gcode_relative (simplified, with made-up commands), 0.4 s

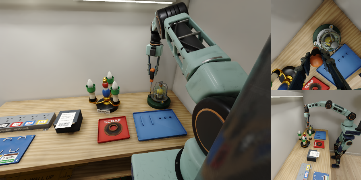R 710 -53 238, 0 0 -100, -51 -86 0, 31. Base. Camera -87 187 580, 85 -13 -51, -14 -99 2

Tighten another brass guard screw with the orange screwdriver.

G91 G1 X1.3 Y1.8 Z0.1 A0.0 B0.0 C51.2 S0.3
